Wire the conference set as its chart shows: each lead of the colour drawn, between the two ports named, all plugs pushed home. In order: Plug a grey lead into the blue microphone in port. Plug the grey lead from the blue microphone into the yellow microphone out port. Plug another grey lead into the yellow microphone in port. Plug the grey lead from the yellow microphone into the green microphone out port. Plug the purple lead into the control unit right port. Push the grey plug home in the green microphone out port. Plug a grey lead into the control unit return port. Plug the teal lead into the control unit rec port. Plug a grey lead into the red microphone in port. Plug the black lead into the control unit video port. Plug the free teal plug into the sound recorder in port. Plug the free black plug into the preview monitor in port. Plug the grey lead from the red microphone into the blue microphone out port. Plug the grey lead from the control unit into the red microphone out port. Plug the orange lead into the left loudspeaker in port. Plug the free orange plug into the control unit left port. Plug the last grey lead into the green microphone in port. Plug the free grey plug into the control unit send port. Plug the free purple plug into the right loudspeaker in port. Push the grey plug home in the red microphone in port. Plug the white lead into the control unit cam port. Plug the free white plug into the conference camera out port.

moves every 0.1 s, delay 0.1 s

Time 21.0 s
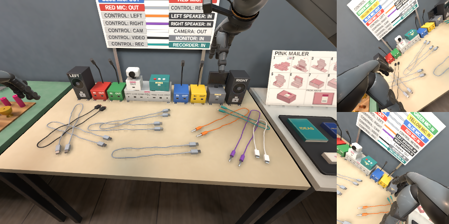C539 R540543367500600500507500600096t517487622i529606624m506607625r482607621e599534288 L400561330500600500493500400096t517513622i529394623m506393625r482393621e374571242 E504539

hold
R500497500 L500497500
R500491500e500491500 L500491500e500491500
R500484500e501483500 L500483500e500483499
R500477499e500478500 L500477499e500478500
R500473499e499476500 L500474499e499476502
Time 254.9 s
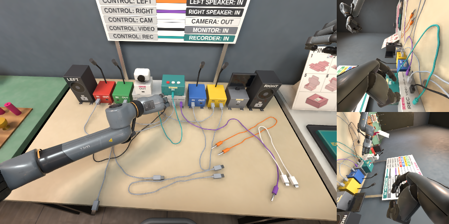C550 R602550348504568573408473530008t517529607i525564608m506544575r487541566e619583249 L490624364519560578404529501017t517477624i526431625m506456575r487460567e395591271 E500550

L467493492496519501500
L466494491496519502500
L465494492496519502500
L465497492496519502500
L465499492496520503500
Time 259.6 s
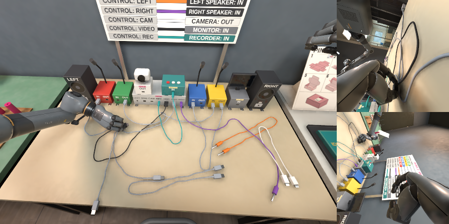C550 R602550348504568573409473530008t517529607i525564608m506544575r487541566e619583249 L446646349559576528435524572004t512469623i525440625m506456568r487460560e391567285 E500550

L500480499t507479493i498522491m500500497r500499498
L500468500t507487497i499515495m500500497r500499498
L502461498t507490498i499511496
L509457492500499499500i499512496m500499498r500499499
L518459485500498498500t504487496i499513495
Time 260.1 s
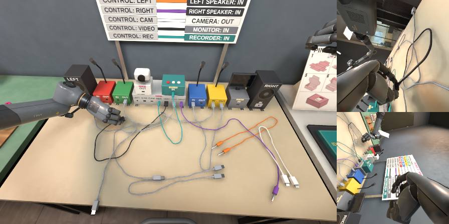C550 R602549348504568573408473530008t517529607i525564608m506544575r487541566e619583249 L447631348558576528435523572006t515470623i525440625m506456564r487458556e387558282 E500550

L526464479501498498500t503488497i499511496m500499500
L532472474501498498500t503485496i499514495
L536478471501498497500t503483495i499517494
L538483469501497497500t503480494i498519492
L537490466500497497500t504478493i498521491e494490487
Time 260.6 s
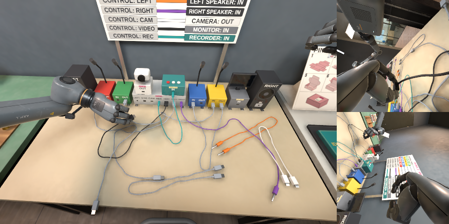C550 R602550348504568573409473530008t517529607i525564608m506544575r487541566e619583249 L463615335559574533432524569006t515470623i525440625m506455563r486457556e380548273 E500550

L534498463501497497500t505476491i498523489
L530509462501497498500t506475491i498524489
L526520461501498498500t507475491
L523526462501498498500
L521528463501498498500
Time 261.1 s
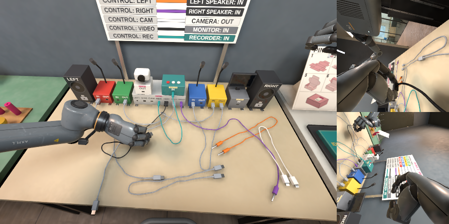C550 R602549348504568573409473530008t517529607i525564608m506544575r487541566e619583249 L480618315560571537429525566005t512469623i525440625m506455563r486457556e377547266 E500550

L521529462501498498500
L522529464
L527530476500498499500
L532529491
L532526506
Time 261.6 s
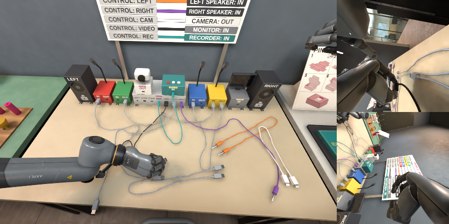C550 R602549348504568573408473530008t517529607i525564608m506544575r487541566e619583249 L494634298561568541427527563005t512469623i525440625m506455563r486457556e378562265 E500550

L530521516
L527516518
L522512516
L517509513
L513507509t509475491i498524488
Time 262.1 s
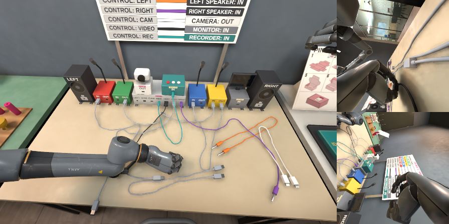C550 R602550348504568573409473530008t517529607i525564608m506544575r487541566e619583249 L509644306561568540428527563005t512469623i525440625m506455563r486457556e389576277 E500550

L509504506t509478493i498522490
L505503504t508486496i499514494
L502503502t508488497i499512496
Lt507485495i499515494
Lt507482495i498518493
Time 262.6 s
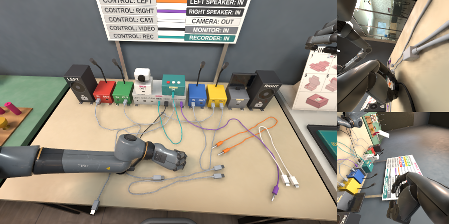C550 R602549348504568573408473530008t517529607i525564608m506544575r487541566e619583249 L512646308561568540428527564006t514469623i525439625m506455563r486457556e393579281 E500550

Lt507480493i498521491
L500503501t507477493i498523490
Ri500500501 Lt508475491i498525488
Rt500497504i500504506
Rt499486513i501517515
Rt500472515i503532515
Rt501468510i503532508
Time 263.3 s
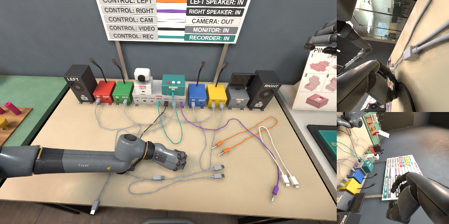C550 R602549348504568573409473530015t517525613i526570617m506544575r487541566e619583249 L513646308561568540428527564005t514469623i525440625m506455563r486457556e393579281 E500550

Rt501472502i502523500
hold
hold
hold
Rt500499500
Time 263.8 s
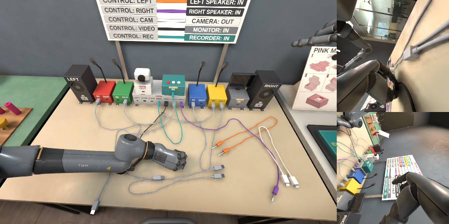C550 R602549348504568573408473530070t517488622i529605624m506544575r487541566e619583249 L513646308561568540428527564005t514469623i525440625m506455563r486457556e393579281 E500550

Rt500509502i500498501 Lt506481494i499519492
Rt500515502i499492501 Lt502494499i499507498
Rt500517501i499489501 Lt500501500i500499500
Rt500512500i499489500 Lt500501500
Rt500511500i499489500 Lt501501500i500498500
Rt500513500i499488500 Lt501502500i500497500
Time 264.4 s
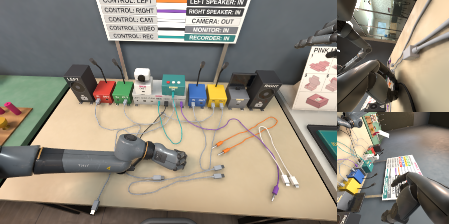C550 R602549348504568573408473530045t517506624i528592625m506544575r487541566e619583249 L513646308561568540428527564008t513471623i525439625m506455563r486457556e393579281 E500550

Rt500516500i499488500 Lt502505500i501493500m500501502r500501502
Ri499488500 Lt504509500i501490500m500501505r500501505
Ri499488500 Lt505510501i501491500m500500506r500502506
Rt500498500i500497500 Lt506511501i500496500m500500506r500502506
Rt501510497i499487497m500500498r500500498 Lt507510501i500500501m500500506r500501505
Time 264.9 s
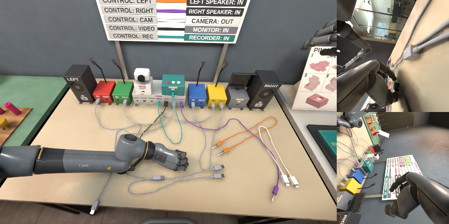C550 R602549348504568573409473530019t517523624i526573625m506544575r487541566e619583249 L513646308561568541428527564016t513474622i526428625m506455569r487459562e393579281 E500550

Rt500501500i500496500m500499500r500499500 Lt507510501i500502500m500501505r500500504
Rt500507499i499491499m500500499 Lt508510502
Rt501516496i499483495m500500497r500500498
Rt499497501i500502501m500500501r500500501 L497503501t508510502
Rm500500502 L497495501t504503502i500501500
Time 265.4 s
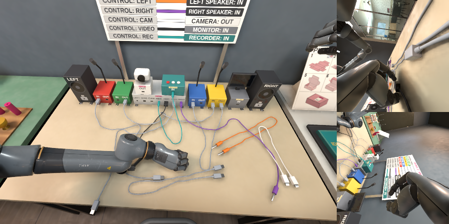C550 R602549348504568573409473530000t518535621i524557622m506544572r487540565e619583249 L513645308561568541428526564018t515477622i526430625m506456574r487460566e393579281 E500550

Ri501512503r500500502 L496484501499499500500t502497500i500505499m500500499r500500499
L495470503t500490498i499509498m500500497r500500497
L492459505500498500500t498498500i500498501m500500501r500500501
L486455508500497500500
L481453512500496499500r500500502
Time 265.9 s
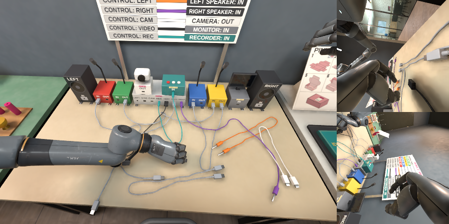C550 R602549348504568573409473530016t516523624i526569625m506544575r487540567e619583249 L510631310560569542426526562014t517475623i525433625m506457574r487460566e389570281 E500550

L479453514500496499500t500502500i500498500
L478453514500496500500
L479452515500496500500
L480452514500496499500
L479452514500496499500
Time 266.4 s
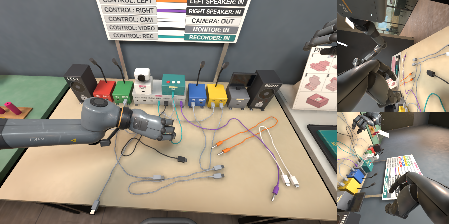C550 R602549348504568573409473530017t516523624i526569625m506544575r487540567e619583249 L498604318556568547421526556019t517478623i526429625m506456575r487460567e381549274 E500550

L479453514500496500500e495467480
L478453515500495500500e497470479
L478454516500494499500e496476477
L476455516500494499500
L475456517501494500500
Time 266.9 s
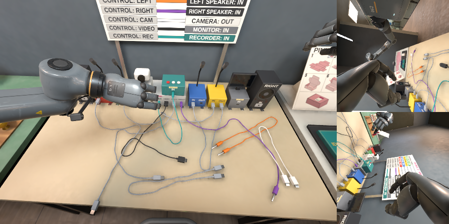C550 R602550348504568573409473530017t516523624i526569625m506544575r487540567e619583249 L486579327552568552416527548019t517478623i526429625m506456575r487460567e377533262 E500550

L473457519501492500500
L471460521500491499500
L469463522500490499500
L467467523500488500500
L464473525500486500500
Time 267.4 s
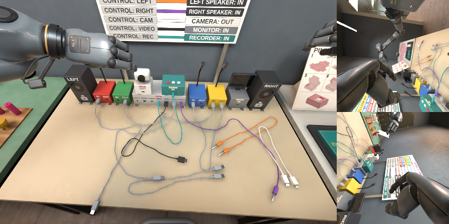C550 R602550348504568573409473530017t516523624i526569625m506544575r487540567e619583248 L470557339542568560410527533019t517478623i526429625m506456575r487460567e376526251 E500550

L462480526500484500500
L461488527500482499500
L460494528500481499500
L462498528500482500500
L464499527501482500500
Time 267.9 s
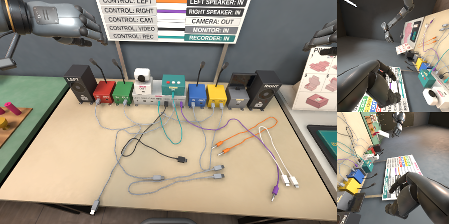C550 R602550348504568573409473530017t516523624i526569625m506544575r487540567e619583249 L448550354521568570404527502019t517478623i526429625m506456575r487460567e376525246 E500550

L469500522501484500500
L475500517500487500500
L487499509
L496499503
hold
